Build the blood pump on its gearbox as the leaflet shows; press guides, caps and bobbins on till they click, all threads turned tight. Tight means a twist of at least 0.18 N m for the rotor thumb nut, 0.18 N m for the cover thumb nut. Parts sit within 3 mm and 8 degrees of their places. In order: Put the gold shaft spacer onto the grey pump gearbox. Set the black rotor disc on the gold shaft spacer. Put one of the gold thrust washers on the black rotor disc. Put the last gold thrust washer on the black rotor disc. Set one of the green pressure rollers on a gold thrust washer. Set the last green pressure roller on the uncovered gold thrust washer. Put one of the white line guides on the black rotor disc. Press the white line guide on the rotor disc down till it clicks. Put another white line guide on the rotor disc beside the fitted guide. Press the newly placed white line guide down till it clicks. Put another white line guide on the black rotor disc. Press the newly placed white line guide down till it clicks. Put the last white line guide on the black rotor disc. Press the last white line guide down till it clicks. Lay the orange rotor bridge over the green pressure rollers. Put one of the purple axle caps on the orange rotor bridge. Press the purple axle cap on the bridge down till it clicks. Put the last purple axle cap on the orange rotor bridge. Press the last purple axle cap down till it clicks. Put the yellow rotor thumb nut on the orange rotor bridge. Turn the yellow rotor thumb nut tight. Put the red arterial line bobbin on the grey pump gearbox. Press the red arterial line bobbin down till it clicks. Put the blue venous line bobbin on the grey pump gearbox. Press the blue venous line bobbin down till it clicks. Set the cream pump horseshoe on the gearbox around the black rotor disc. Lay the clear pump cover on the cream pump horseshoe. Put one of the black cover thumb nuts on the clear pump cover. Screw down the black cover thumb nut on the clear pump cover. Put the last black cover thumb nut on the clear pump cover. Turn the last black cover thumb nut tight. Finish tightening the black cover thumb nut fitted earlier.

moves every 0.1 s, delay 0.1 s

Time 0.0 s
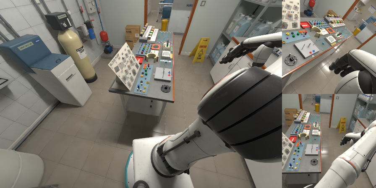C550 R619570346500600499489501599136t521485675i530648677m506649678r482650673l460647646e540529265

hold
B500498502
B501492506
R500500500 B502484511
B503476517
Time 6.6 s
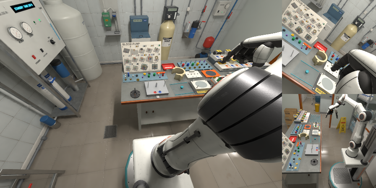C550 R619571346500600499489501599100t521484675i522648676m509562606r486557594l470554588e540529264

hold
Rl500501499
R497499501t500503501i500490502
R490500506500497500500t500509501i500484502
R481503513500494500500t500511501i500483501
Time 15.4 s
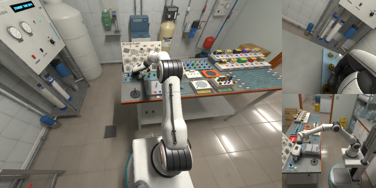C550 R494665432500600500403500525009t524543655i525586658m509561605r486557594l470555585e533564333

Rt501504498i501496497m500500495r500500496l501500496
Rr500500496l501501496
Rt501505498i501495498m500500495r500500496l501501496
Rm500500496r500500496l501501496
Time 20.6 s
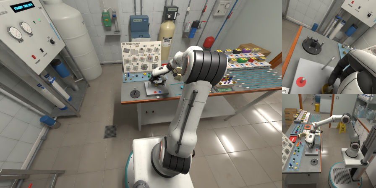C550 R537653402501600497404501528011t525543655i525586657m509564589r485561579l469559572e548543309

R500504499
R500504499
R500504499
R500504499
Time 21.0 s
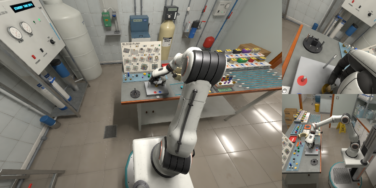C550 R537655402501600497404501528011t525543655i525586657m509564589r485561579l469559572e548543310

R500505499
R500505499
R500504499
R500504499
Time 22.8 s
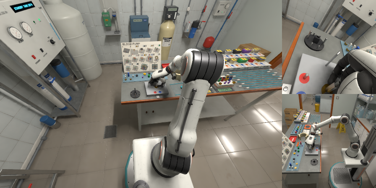C550 R537659402501600497404501528012t525542655i525586657m509564589r485561579l469559572e548544311

Rt499493500i499509500m500499508
Rt499496500m500497511r500497509l501497507
Rm500498511r500498506l501499504
Rm500500508l501498507
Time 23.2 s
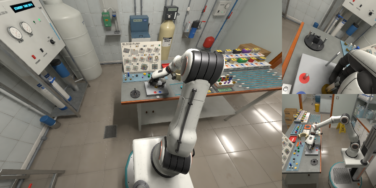C550 R537659402501600497404501528020t524537655i524595657m509561600r486558587l469557578e548544311

Rm500501505r500500503l501499506
hold
R500492499t501503500i500499500r500499506l501500503
R500478499t500505499i500496499m500500499r500500502l501500500
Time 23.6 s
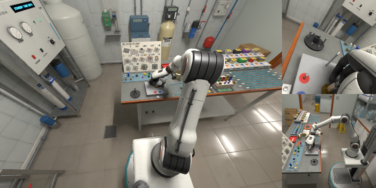C550 R537658402501600497404501528020t524537655i524596657m509562605r486557590l469556584e548544310

R500464499t500501500i500499500m500500501r500500503l501500501
R498455498t500501499i500497499m500500499r500500501l500500499
R488457495499498500500t500499500i500499500m500500501r500500502l500500501
R472468490499494500500r500500501
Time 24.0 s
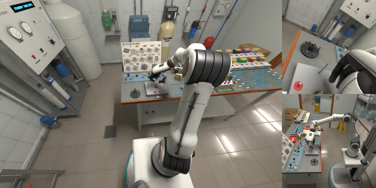C550 R535641401501600498404501527016t524540654i524593656m509562604r486557593l469556584e546540304

R460487486500491500500t500502500i500496499m500500498r500501498l501500498
R454503484500490500500t500501500i500499500m500500501r500500501l501500500
R453513483500490501500t500503499i500497499m500500499r500500499l501500499
R453516483500490501500t500500501i500501501m500500502r500500502l500500501
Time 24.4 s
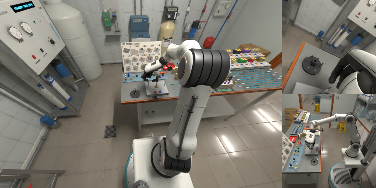C550 R516640395501600498401502513014t524541654i524591656m509561604r486557593l470556584e540538301

R454516483500490501500l500500501
R454515484501490501500t500499501r500500501
R457516485501491501500
R466517487501492501500
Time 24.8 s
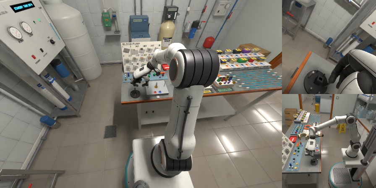C550 R496648389502600499400502498015t524541655i525592657m509562605r486557594l470556585e534538302

R476519491500494502500
R488519495
R496515498
hold
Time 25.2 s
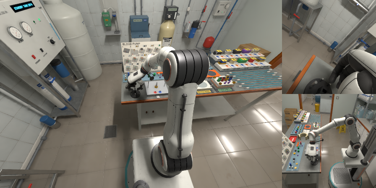C550 R488656386501600499400501492015t524541655i525592657m509562605r486557594l470556585e532540305

R501500499
R502499499
hold
hold
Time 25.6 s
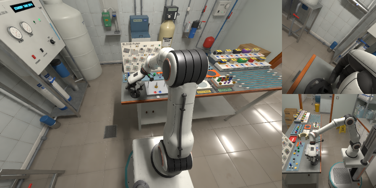C550 R488656386500600499400500493015t524541655i525592657m509562605r486557594l470556585e532540305

hold
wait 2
R501505499501500500500
R501510500
R500511499
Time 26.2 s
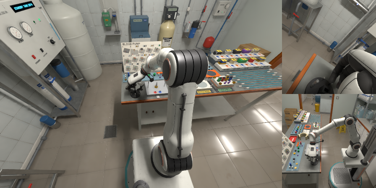C550 R489658386501600500400501493015t524541655i525592657m509562605r486557594l470556585e532540305

R500509499
R501506499
R501504499
R501502499
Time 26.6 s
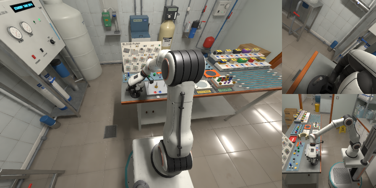C550 R488662386501600500400501493015t524541655i525592657m509562605r486557594l470556585e531541307

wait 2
Rt500503500i500497500
Rt500506500i500495500
Ri500494500
Ri501494500
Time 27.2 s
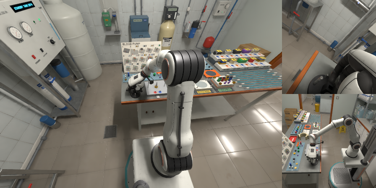C550 R489662386500600500400500493011t524543655i525590657m509562605r486557594l470555585e532541308

Ri501494500
Rt501502500i501494500
Rt501501499i501496498r500500499l500500499
Rt501508495i501491494m500500496r500500496l501501497
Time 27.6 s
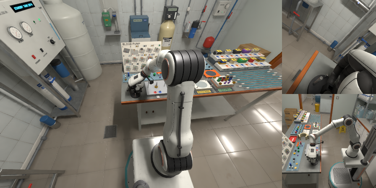C550 R489662386500600500400500493005t524546655i526584658m509562605r486557594l470555585e532541308

Rt502515492i503485491l501501496
Rt502517492i503485491m500500495r500500496l501501496
Rt502518492i503483491m500500495r500500496l501501496
Rr500500496
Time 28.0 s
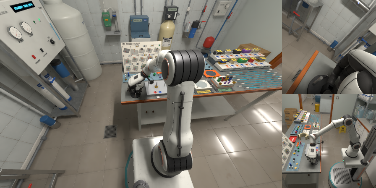C550 R489662386500600500400500493004t525547654i526583656m509562600r486557589l470557580e532541308

Rm500500496r500501496l500501497
Rm500500496r500501496l500501497
hold
R500496499t502518492m500500496r499501496l500501497
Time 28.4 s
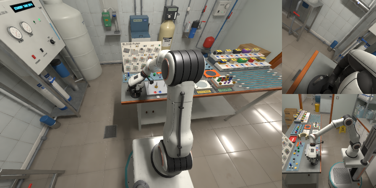C550 R489662386500600500400500493004t525547654i525583656m509562595r486558584l470558576e532541308

R501483500m500501496r499501496l500501497
R504467500
R511454502m500502498r500502498l500501498
R516452504500501500500
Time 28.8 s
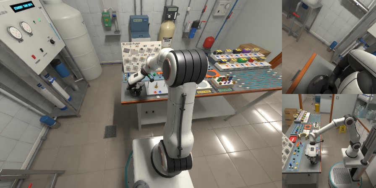C550 R490653387500600500400500493004t524548654i525583657m509563590r486559580l469559573e533538302

R520458506500505500500
R521470505499510500500
R518481504499514500500
R513488503500517499500
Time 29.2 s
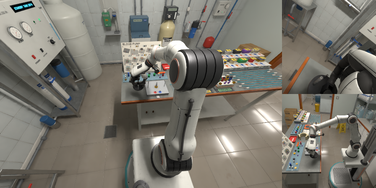C550 R498637389500600500400500504005t524548654i525583657m509564590r486560580l469560572e536535296

R511491502500518499500
R512491502500518500500
R514492503500518500500
R515492503501518499500
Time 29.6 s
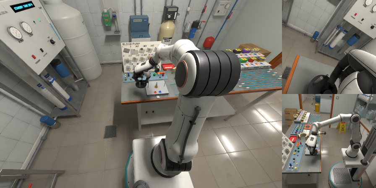C550 R503633391500600499405500531005t524548654i525583657m509564590r486560580l469560572e537533288

R517492504501519499500
R517492504501518500500
R518493505501517500500
R520493505500518499500
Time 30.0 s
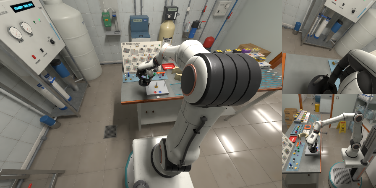C550 R510631393500600500417500556005t524548654i525583657m509564590r486560580l469560572e538531281

R521493505500518499500
R521493505501518499500
R521494506501518499500
R521494506500518499500
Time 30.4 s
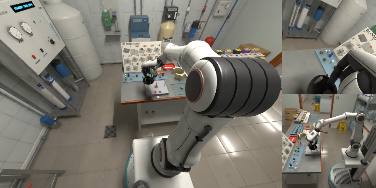C550 R519628396500600499436501577005t524548654i525583657m509564590r486560580l469560572e538530276

R520494505500518499500
R519494505501518499500
R516496504501518499500
R513498503500518499500
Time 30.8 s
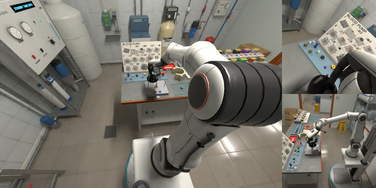C550 R527626399500600499457501590005t524548654i525583657m509564590r486560580l469560572e538530273

R511499502500518499500
R511502502500517499500
R514509504500511499500
R518517505500505499500
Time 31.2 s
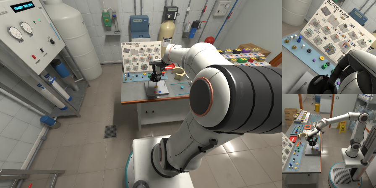C550 R533627400500600499486501599005t524548654i525583657m509564590r486560580l469560572e537529271

R514524504500502499500
R507524502
R502514499501500499500
R501503499
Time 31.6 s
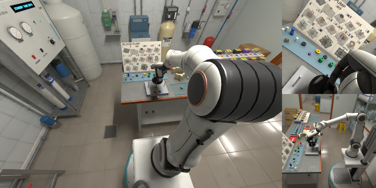C550 R538637402500600499489501599005t524548654i525583657m509564590r486560580l469560572e538530276

hold
hold
hold
R500501499501500500500
R500504499503500501500
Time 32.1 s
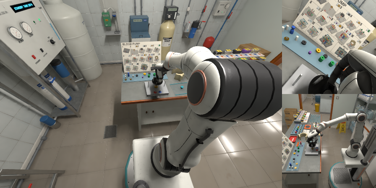C550 R538637402501600500489500599005t524548654i525583657m509564590r486560580l469560572e538530275

R500505498
R500504499501501501500
R500504499
R500504499
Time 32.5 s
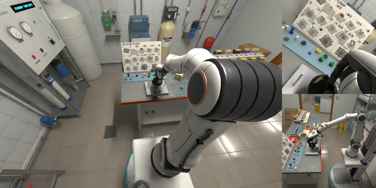C550 R538639402500600502489498599005t524548654i525583657m509564590r486560580l469560572e538530275

R500504499
R500505499
R500505499
R501504499
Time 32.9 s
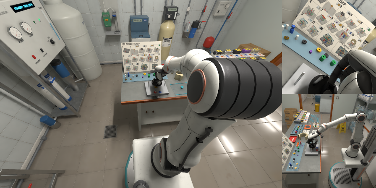C550 R538642402499600502490498599005t524548654i525583657m509564590r486560580l469560572e538530277

R501504499
R500505499
R500505499
R500504499
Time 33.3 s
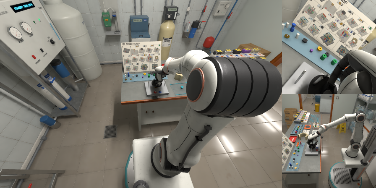C550 R538644402499600502489498599005t524548654i525583657m509564590r486560580l469560572e538530278

R500504499
R500505499
R500505499
R501504499
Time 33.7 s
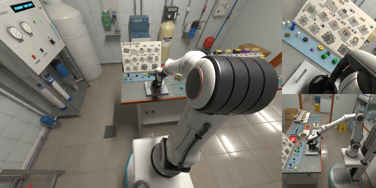C550 R538646402499600502490498599005t524548654i525583657m509564590r486560580l469560572e538530279

R501504499
R500505499
R500505499
R500504499
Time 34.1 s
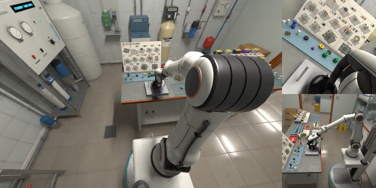C550 R538649402500600502489498599005t524548654i525583657m509564590r486560580l469560572e538531280

R500504499
R500504499
R500504499
R501505499
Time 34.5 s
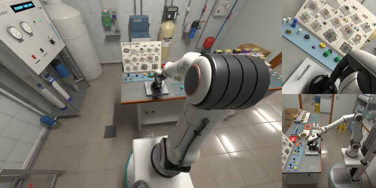C550 R538651402500600502490498599005t524548654i525583657m509564590r486560580l469560572e539531282

R501505500
R500504500
R500499499
hold
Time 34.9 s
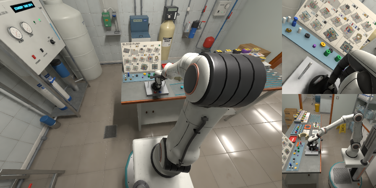C550 R538653402500600502490498599005t524548654i525583656m509564590r486560580l469560572e539531283

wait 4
Rt501512495i502487493m500500499
Rt501504499i501496499m500500499
R500498499t500499500i500501500m500500501
Rt500498500m500500501
Rt500498500i500502500
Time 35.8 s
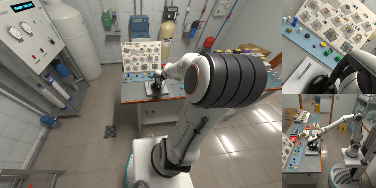C550 R538653402500600502489498599007t524546654i525585657m509564590r486560580l469560572e539531282

Rt500498499i500502499
Rt500495500i499507499m500499503r500499502l500499502
Rm500499508r500499505l501497504
Rt500498500i499504500m500498510r500499505l501497508
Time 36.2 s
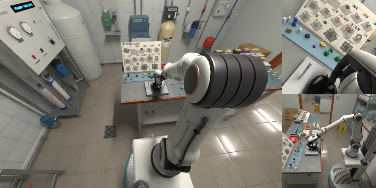C550 R538653402500600502489498599014t524541654i525591656m509563593r486559582l469559574e539531282

Rm500499510r500498509l501499504
R501497499t500502500i500499500m500499507l501497505
R501486499m500500503r500499507l501498504
R499472500i500499500m500500503r500500503l501498504
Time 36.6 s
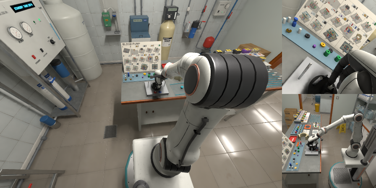C550 R538650402499600502490498599013t524542654i524591656m509561603r486557591l470555581e539531281

R491462504r500500503
R481460509l500501502
R470476515500502498500
R462495520499504497500
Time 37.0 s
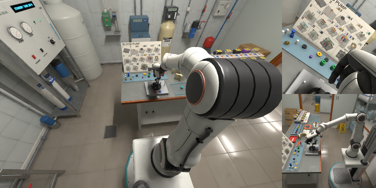C550 R530636406501600503491497600012t524543654i524591656m509561605r486557594l470555584e537530277

R457506523499505498500
R456509524500505498500
R454511524500504498500
R454511524500504498500
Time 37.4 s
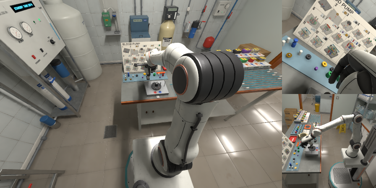C550 R511640417505600500498500600012t524543654i524591656m509561605r486557594l470556584e532533290

R454511523501504499500
R454511523501504499500
R457511522501504498500
R458511522501504498500
